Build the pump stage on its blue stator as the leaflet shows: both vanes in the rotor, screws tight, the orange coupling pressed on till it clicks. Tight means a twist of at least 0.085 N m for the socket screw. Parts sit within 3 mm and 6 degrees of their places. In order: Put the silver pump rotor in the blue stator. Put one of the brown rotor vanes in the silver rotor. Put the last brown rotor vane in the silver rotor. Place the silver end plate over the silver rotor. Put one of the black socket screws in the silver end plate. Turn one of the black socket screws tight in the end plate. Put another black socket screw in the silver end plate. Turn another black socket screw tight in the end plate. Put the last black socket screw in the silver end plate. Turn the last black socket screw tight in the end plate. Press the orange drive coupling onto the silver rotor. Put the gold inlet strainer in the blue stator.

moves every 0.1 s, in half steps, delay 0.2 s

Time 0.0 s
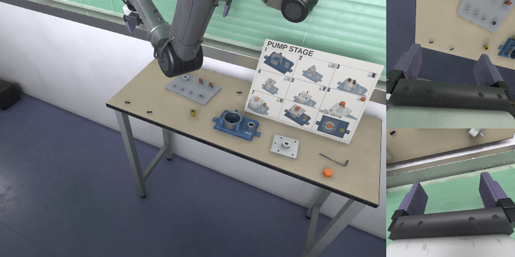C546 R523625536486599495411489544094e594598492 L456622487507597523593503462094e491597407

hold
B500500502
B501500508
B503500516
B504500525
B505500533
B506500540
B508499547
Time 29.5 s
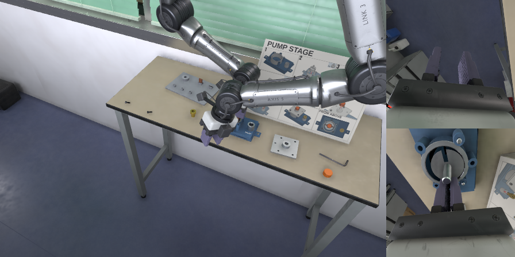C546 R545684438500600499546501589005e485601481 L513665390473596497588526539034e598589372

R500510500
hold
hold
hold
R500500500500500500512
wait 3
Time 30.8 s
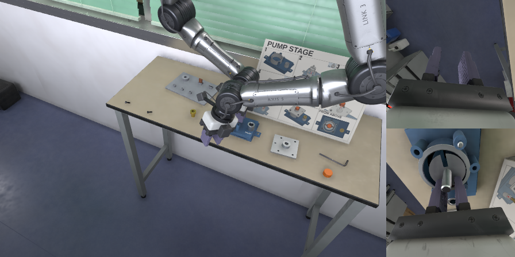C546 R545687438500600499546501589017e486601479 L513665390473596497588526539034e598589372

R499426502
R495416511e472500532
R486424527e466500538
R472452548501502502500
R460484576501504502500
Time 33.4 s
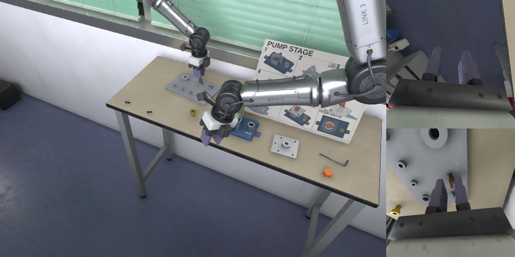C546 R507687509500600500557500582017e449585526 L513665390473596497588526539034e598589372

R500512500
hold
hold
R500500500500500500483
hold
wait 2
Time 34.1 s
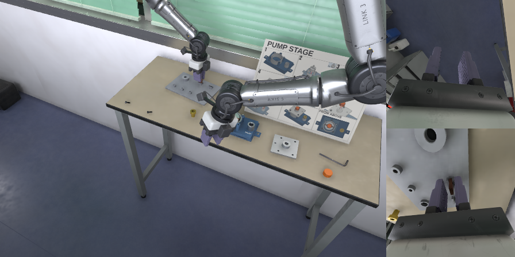C546 R508691509500600500557500582017e452587524 L513665390473596497588526539034e598589372

hold
hold
hold
R500490500
R501480496
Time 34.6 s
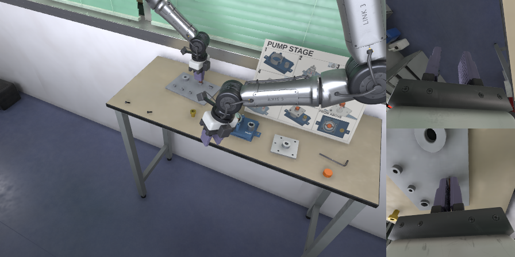C546 R508691509500600500557500582005e452587524 L513665390473596497588526539034e598589372

R506468485
R514460464500498500500
R526460435500496500500
R535468412500494500500
R543478391498494499500e522534450
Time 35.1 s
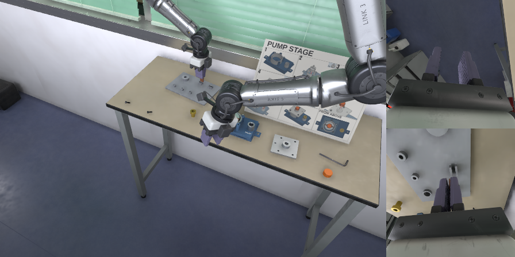C546 R509684504500600501557500582005e450586525 L513665390473596497588526539034e598589372

R545486384500494500500
R546488380500492500500
R548488380500492500500
R546488380500494500500
R545488382500494500500
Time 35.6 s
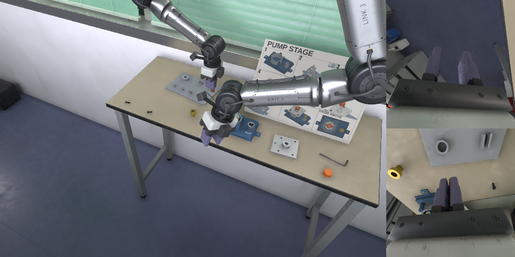C546 R521679476500600500552500586005e457594513 L513665390473596496588526539034e598589372

R544488388500494500500e543528421
R540488401500494500500e540522424
R529492425500494500500
R520494452
R508498477
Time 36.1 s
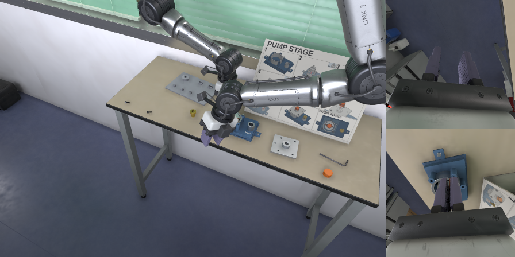C546 R532676448500600500547500588005e468601494 L513665390473596496588526539034e598589372

hold
hold
hold
R499508502
R499516504
R497522503499500502500
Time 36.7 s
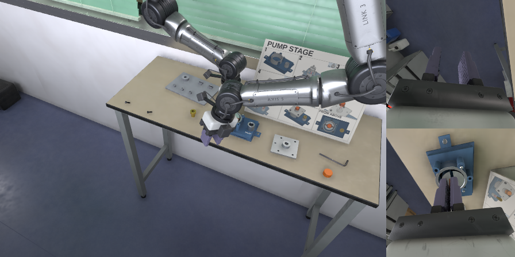C546 R533676444500600500546500589005e471602489 L513665390473596497588526539034e598589372

R499520502
hold
R500504500
hold
hold
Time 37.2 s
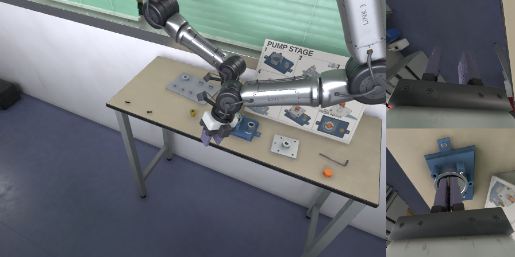C546 R533680444499600500546500589005e472602488 L513665390473596497588526539034e598589372

R500502500
R500506500
R500510500502502499500
R498510499
R498508499
R500506500
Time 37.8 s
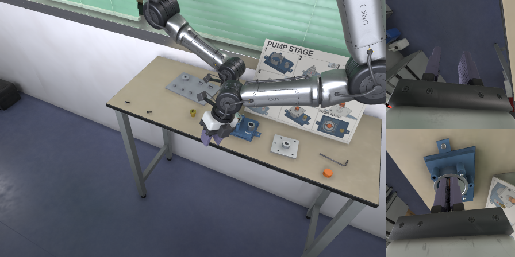C546 R533682444500600501547499588005e473602488 L513665390473596497588526539034e598589372

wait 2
R500500500
hold
R500502500
R500510500
R500520500
R500522500
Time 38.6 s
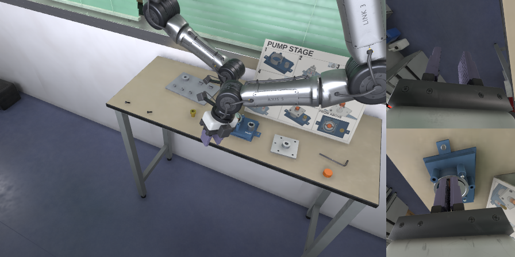C546 R533683444500600501547499588005e473602487 L513665390473596497588526539034e598589372

R500518500
R500510500
hold
hold
R500500500500500500512 L500500500500500500516
